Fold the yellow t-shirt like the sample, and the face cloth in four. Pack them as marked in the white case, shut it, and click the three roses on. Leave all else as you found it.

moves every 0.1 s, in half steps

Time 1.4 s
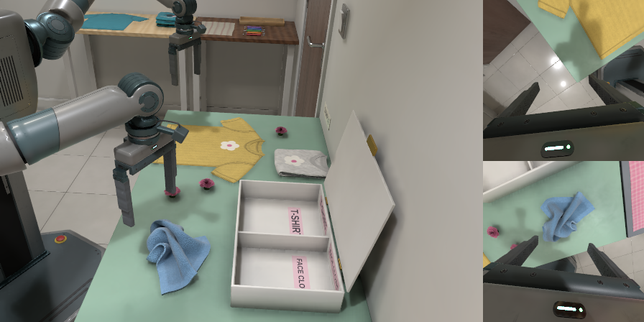C532 R455649434500600500449500414128e382595392 L452650629500600500449500414128e379555662

R497498499 L497498499
B500503504
B499509515
B497519531
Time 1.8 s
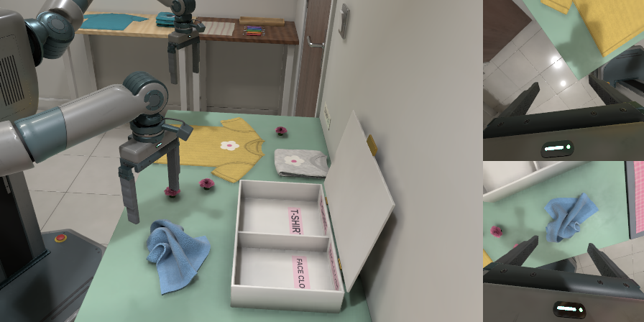C532 R458649439500600500451500413128e384595395 L450649634500600500451500413128e377555664

B496528546
B494537558
B493542567
B492545573
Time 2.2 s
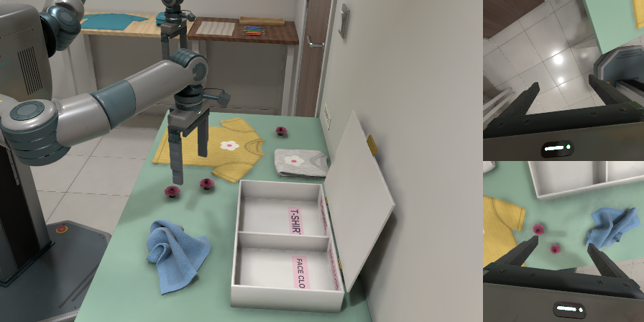C532 R475649481500600500467500406128e408595421 L434650671500600500467500406128e359555686

B492546575
B492545574
B492542569
B493537561
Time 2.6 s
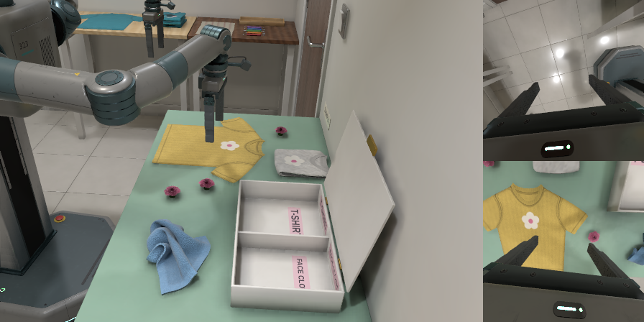C532 R485649532500600499487499401128e433595460 L407650710500600500487500401128e329555709

B495530549
B497521536
B499512520
hold
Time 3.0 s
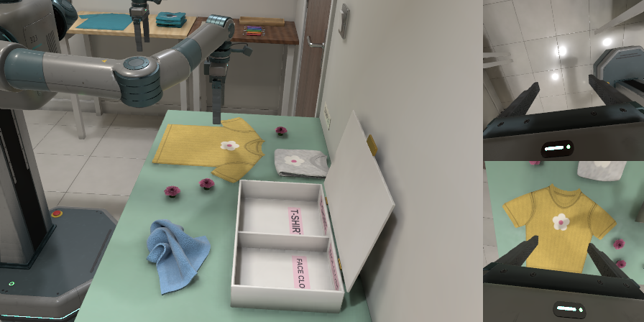C532 R487649555500600499496499400128e442595482 L393650725500600499496499400128e312555719

hold
hold
hold
hold
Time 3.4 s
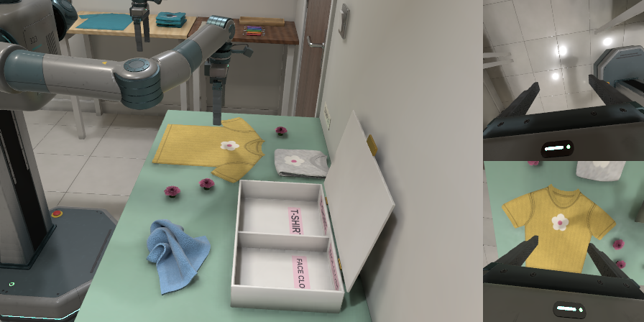C532 R487649554500600500496500400128e442595483 L393650724500600500496500400128e312555719

hold
hold
hold
R503498492500506500497 L515498489500506500500
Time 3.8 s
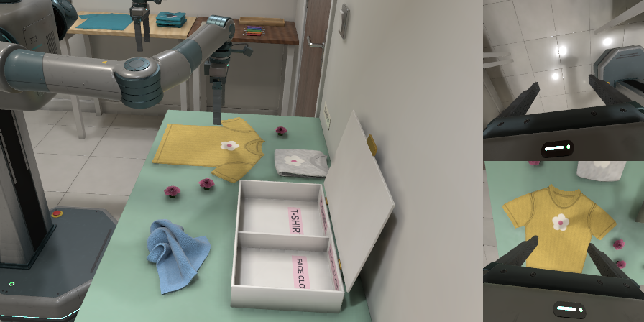C532 R487649554500600500496500400128e442595483 L393650724500600500496500400128e312555719

R507498488500514500491 L534498479500512500493
R517500479500522500500 L560498463500520500500
R522502472500530500494 L581498451500526500495
R526504466500536500500 L595500435500532500500
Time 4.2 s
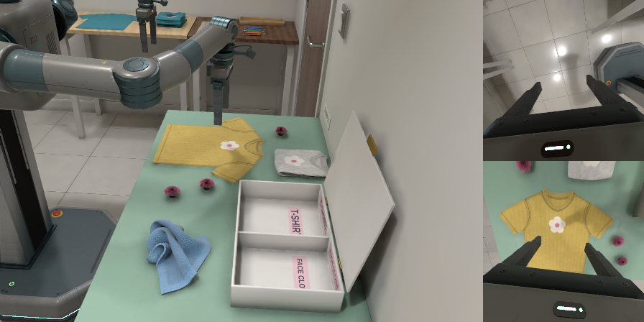C532 R490649551500600500484499401113e442595482 L402650719499600500485500401116e319558722

R527504463500540500493 L606500425500536500495
R527506463500542500500 L609502417499538498500
R526508466502542499494 L611502412499538498496
R525510468501542497500 L609502408499536498500
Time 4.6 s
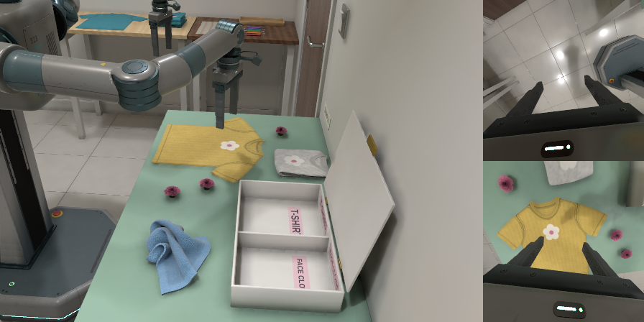C532 R494650546499600500462500407100e442596480 L419651706499600500466500406107e335570728

R525512468499542498494 L608502405501536497495
R523512469499542498500 L605502404501534497500
R521514470500540500494 L604504402502534499496e666684481
R520514473500538500500 L601504401500534500500e670656461
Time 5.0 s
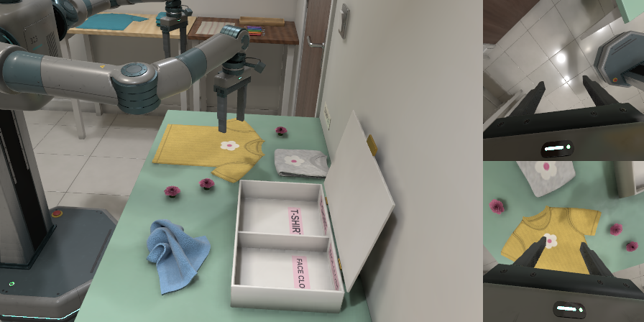C532 R498653541500600500443500418088e441597478 L436652691500600500449500414098e358597730

R520516473500538500494 L601502397500534500495e665608451
R519516475500538500500 L600502393500534500500e655566444
R517516474500538500495 L598502394502534499495e643528443
R514518478502538499500 L597504392502534499500e633500444
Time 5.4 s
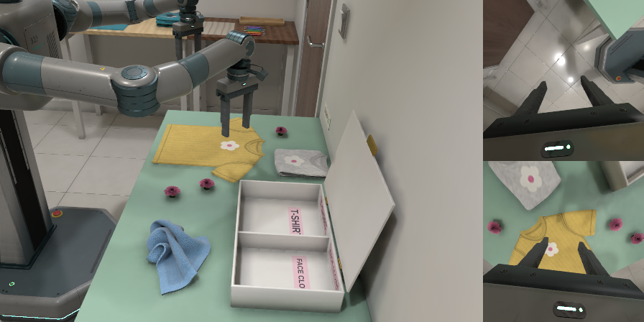C532 R501656537499600500427499431077e441598478 L451653675499600500434499425088e382611721

R514518478501536497495 L595504393501534497494e624478443
R513518481499534498500 L594504391501534497500e618472440
R512516483500532500496 L592504390499534498495e614478433
R509516487500530500500 L588506387499534498500e610476428
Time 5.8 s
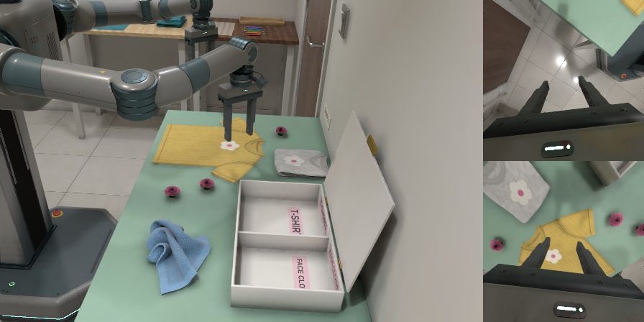C532 R503659535500600500416500446068e441600477 L466654658499600500421500439077e401608712

R507516488500528500497 L586510386499532498495e606488421
R507514488500526500500 L583512385501530497500e605494413
R507514486500526500496 L582512384501528497495
R507514488500524500500 L581512382499528498500
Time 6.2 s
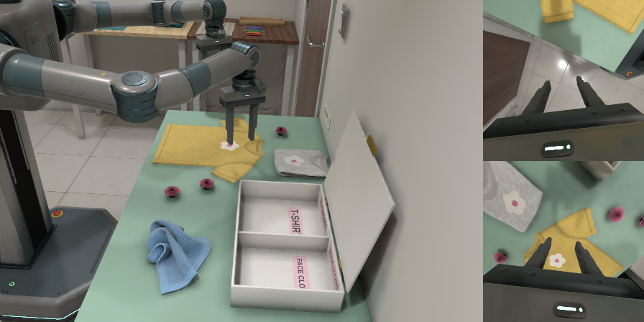C532 R505661533499600500409499459061e441601477 L479656640500600500412500452067e417606699

R506514488500524500496 L578514381499528498496
R506514490499524498500 L578516379499528498500
R505514491501524497496 L576516380499528498494
R505516491501524497500 L575518378501530497500
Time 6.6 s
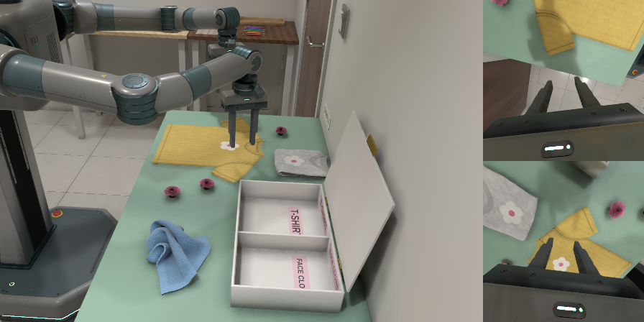C532 R506664532500600500404500471053e441602477 L492659622499600500406499466057e431607683

R504516489502526499495 L573520379501530497494
R504516489500528500500 L572524377501532497500
R504518489500530500494 L571526380499534498492
R505520491500532500500 L567532384499538498500
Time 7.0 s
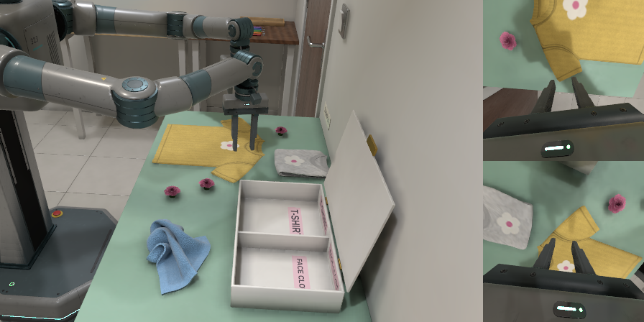C532 R507667530500600500401500486042e440604477 L503663603499600500401499483043e441608663

R506524490500534500500 L561536391499540498497e543500371
R506532490500532500500 L547546407501536497500e530506391
R506538490500524500500 L534552426501528497500e520512411
R504542494500514500500 L519558451
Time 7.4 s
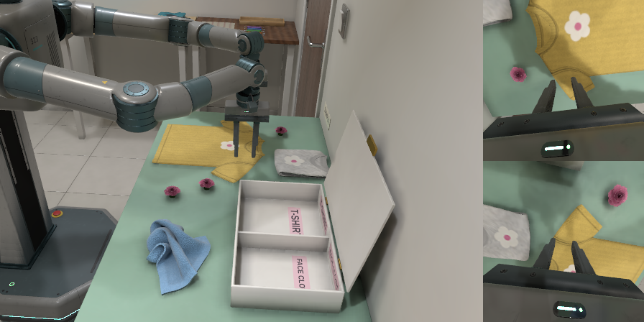C532 R508672528500600500400500502042e440607477 L510670588499600501400499502040e446609645

R503538496500508500497 L510558469499508498500
R501528497500504500497 L504542485
hold
hold
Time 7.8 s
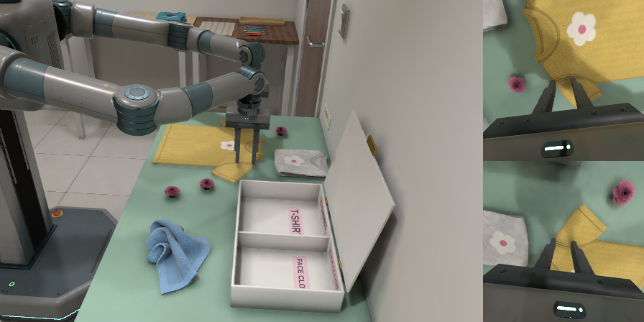C532 R509677528499600500400499504039e440609478 L512677586500600500400500504040e446612641

L497500499
hold
hold
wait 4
R494496501 L496496502
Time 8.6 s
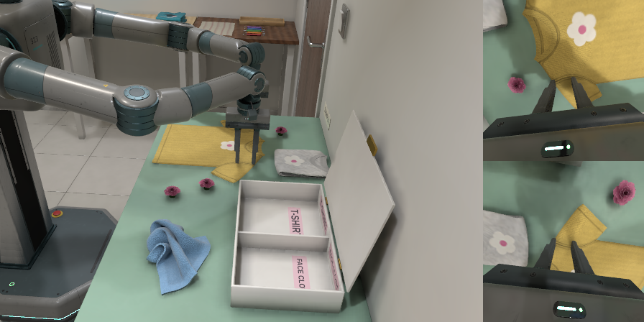C532 R509677528500600500400500504039e440610477 L511677586500600500400500504040e446612641

hold
L496494500
L496496500
hold
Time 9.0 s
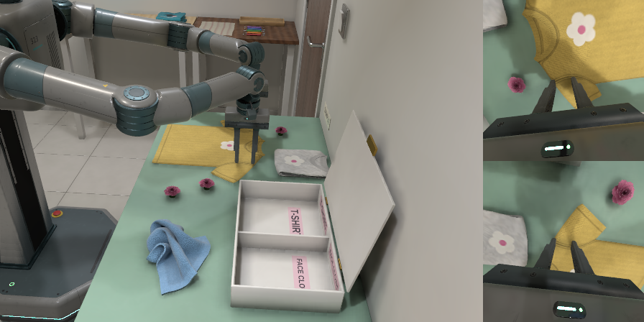C532 R509677528500600500400500504039e440610477 L511676586500600500400500504040e446612641

hold
R498498501
R498506501 L498508501
R498512501 L498518501
R498514501 L498524501
L497522499
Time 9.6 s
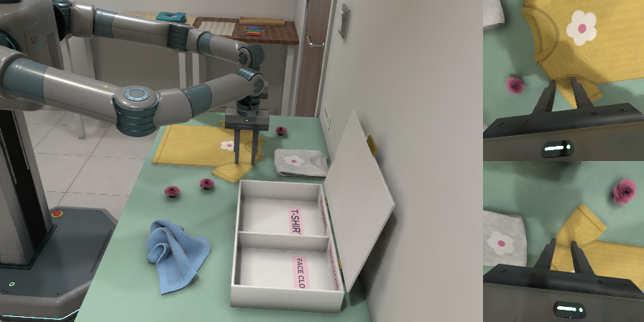C532 R509678528500600500400500504039e440610477 L511679586500600500400500504040e446613641

R497500499 L497516499
L496512500
R497498499
R498502501 L497508499
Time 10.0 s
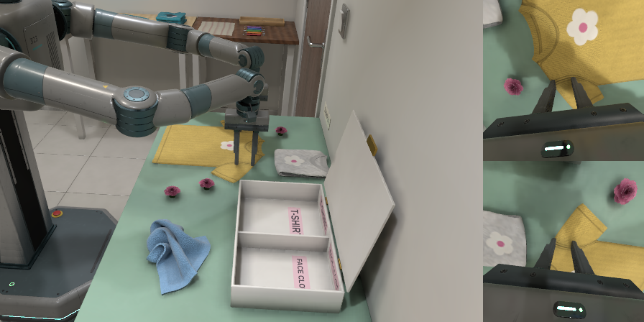C532 R508678528500600500400500504039e440611477 L511680586500600500400500504040e446614641

R498504501
R498504501500500500496 L497506499500500500492
hold
R498504501 L497504499500500500490
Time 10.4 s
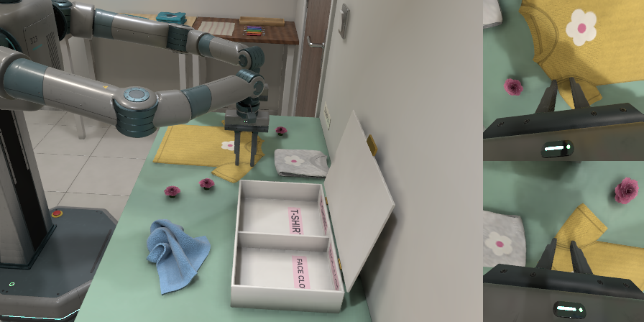C532 R509679528500600500400500504035e440611478 L511680586500600500400500504032e446614641

R498504501 L498504501500500500503
R498504501
L496504502
R497502499499500498492 L496504502500500500492
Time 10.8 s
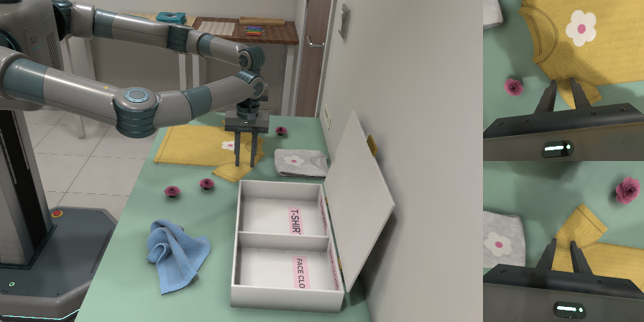C532 R509680528500600500400500504035e440611478 L511680586500600500400500504035e446614640

hold
hold
R500504500500500500503 L498506501499500498503
R500504500500500500497 L496506502499500498497
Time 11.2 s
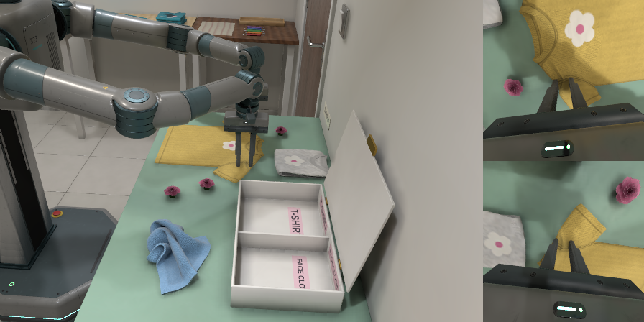C532 R509680528500600500400500504030e440611477 L511680586500600500400500504027e446614640

hold
R497504499 L496506502
hold
L496506502503500501492
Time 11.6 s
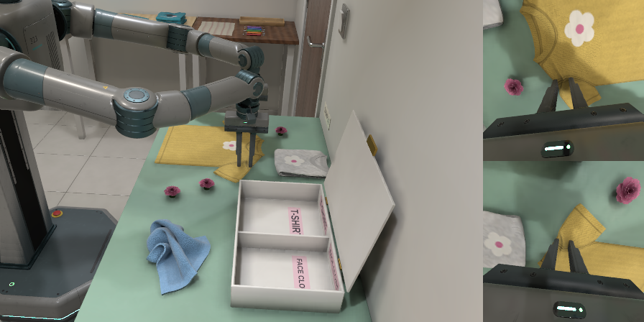C532 R509680528500600500400500504024e440611478 L511680586500600500400500504025e446614641

hold
R498504501500500500494 L498506501502500499497
L498504501500500500500
hold
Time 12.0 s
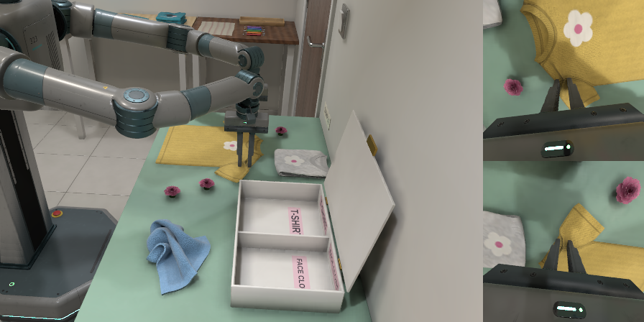C532 R509680528500600500400500504018e440611478 L511680586500600500400500504020e446614641

L498506501
R497504499500500500495 L498506501500500500493
hold
R497504499500500500495 L498504501500500500496
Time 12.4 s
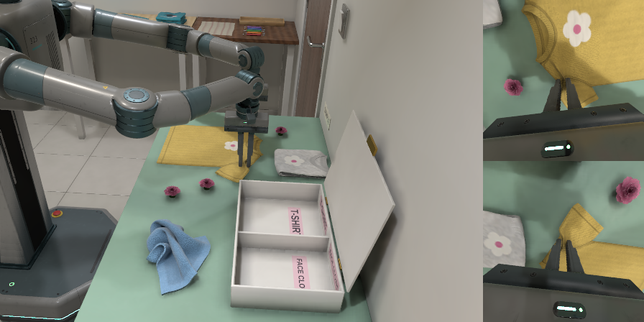C532 R509680528500600500400500504014e440611478 L511680586500600500400500504013e446614641

hold
R500504500500500500497 L498506501500500500497
hold
hold
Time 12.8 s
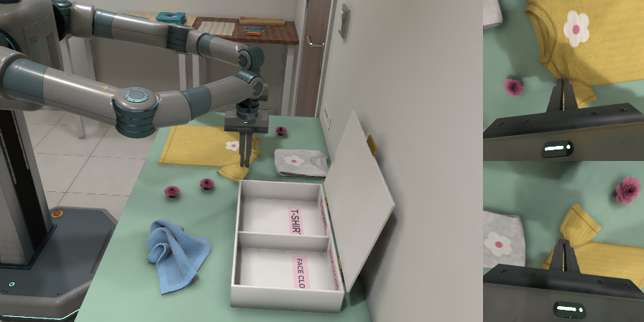C532 R509680528500600500400500504004e440611478 L511680585500600500400500504005e446614641

hold
hold
R497504499
hold
hold
hold
L496504502
hold
hold
L498506501
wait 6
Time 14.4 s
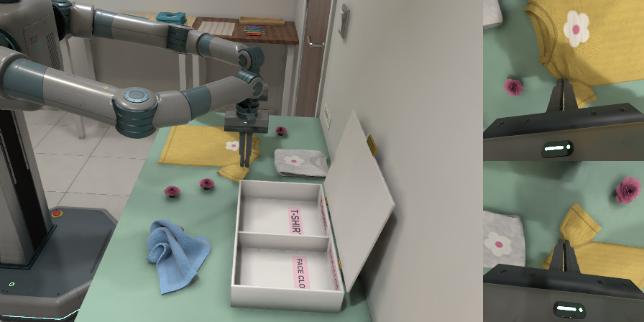C532 R509680528500600500400500504004e440611478 L511680585500600500400500504005e446614641

hold
hold
L496504502
hold
hold
L498506501
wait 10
L496504502
hold
hold
L498506501
hold
hold
hold
hold
hold
hold
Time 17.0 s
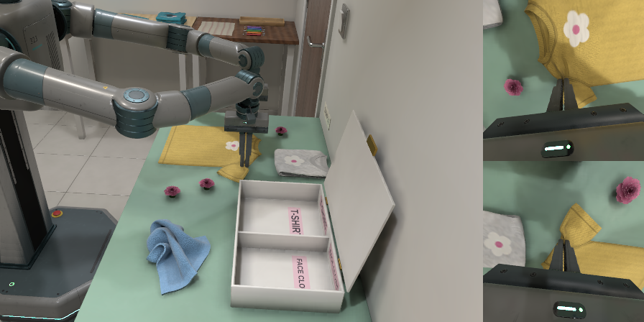C532 R509680528500600500400500504004e440611478 L511680585500600500400500504005e446614641

hold
hold
hold
hold
L496504502
hold
hold
L498506501
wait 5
R497492499 L497494504
R497480499 L497480504
R499460498 L497460504
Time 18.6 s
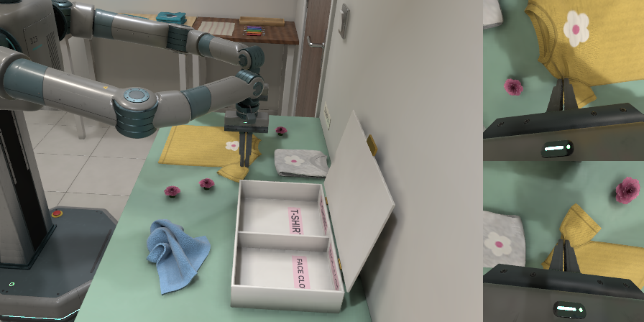C532 R509680528500600500400500504004e440611477 L511679586500600500400500504004e446614641

R498440501 L496440502502502499500
R498422501 L496424502501502497500
R498414501501498497500 L498416501
R499412498500498496500 L500412500500500496500
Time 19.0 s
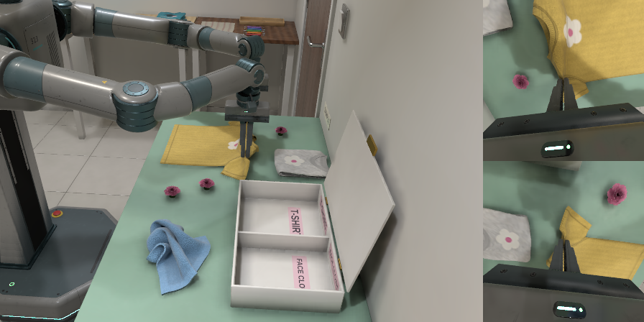C532 R509669528500600500400500504004e440606477 L511670586501600500400501504004e447609642

R501410497499498494500 L500410500499500494500
R504410498499500494500 L502408499501500493500
R504408498499500494500 L503408501501500493500
R504408500499500494500 L505408502501500493500
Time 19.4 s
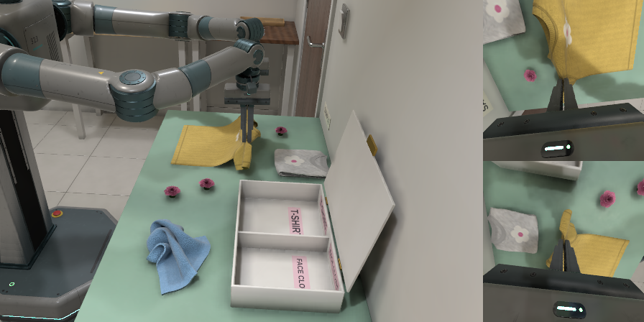C532 R509656528504600500400504504004e441598475 L512656586504600500400504504004e447602643

R504408500499500494500 L505410502499500494500e503450496
R506408499501500493500 L505410502499500494500e503446496
R506410499501500493500 L505410502499500494500
R508408498500500491500 L507408501501500493500
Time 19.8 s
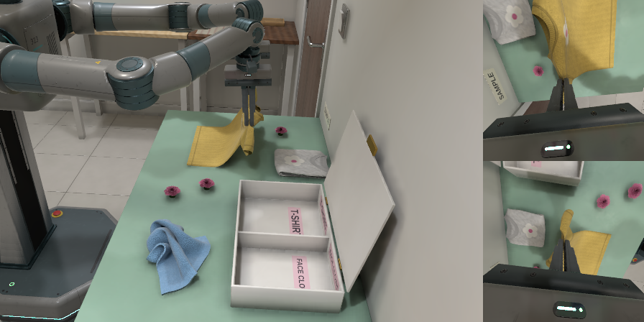C532 R511642528507600500400507503004e441591475 L513642586508600500400508504004e448594643

R508410498498500492500 L507408501500500491500
R511408499498500492500 L509408500500500491500
R511410499498500492500 L509410500500500491500
R511410499500500491500 L511408499500500491500
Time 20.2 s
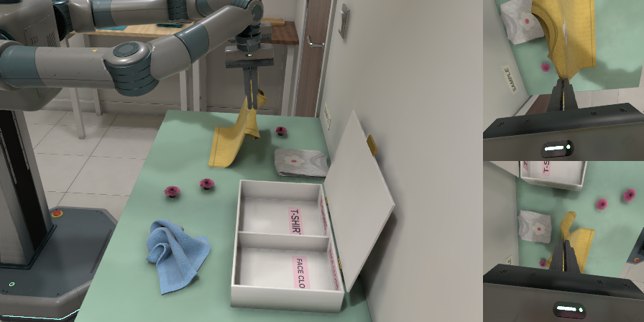C532 R513628528511599500401511503004e440582476 L515628586512599500401512504004e447586642

R511410499500500491500 L511410499500500491500
R513410498500500491500 L513408498500500491500
R515410499500500491500 L514412498500500491500
R517416499498500492500 L515416499500500491500
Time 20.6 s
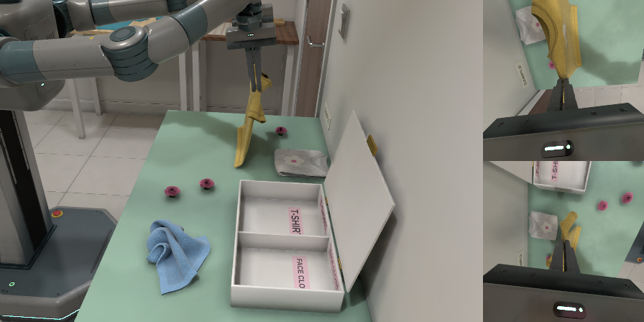C532 R515614528516599500401516503004e440574479 L517614586516599500401516504004e447578640

R517422499498500492500 L517422499500500491500
R515434499498500492500 L515434499
R512448501 L513448498499500494500
R506466499 L507466501
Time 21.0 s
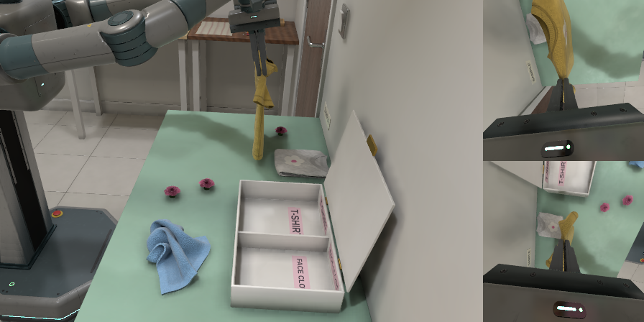C532 R518603528520598499402520503004e439568482 L520603586520598500402520504004e446572636

hold
R500492500
hold
hold
